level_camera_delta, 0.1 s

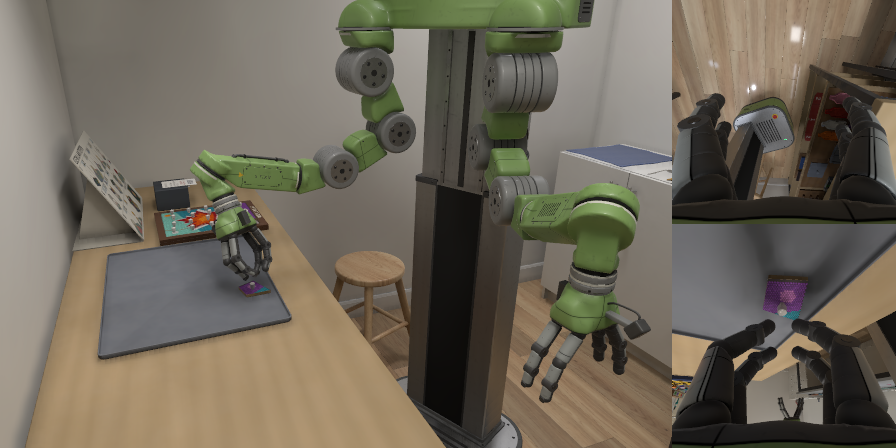R -195 536 1080, 38 87 -32, 64 0 76, 17, tips 18 -17 147, 18 17 147, -18 17 147, -18 -17 146. L 355 504 653, 0 100 0, -91 0 -41, 126, tips 18 74 147, 18 -74 147, -18 -74 147, -18 74 147. Base. Camera 601, 0 37 93, 100 1 0

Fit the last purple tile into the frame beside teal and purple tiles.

R502502497499499500499t500501500i500500500m500500500r500501500 L500500500 B500500500
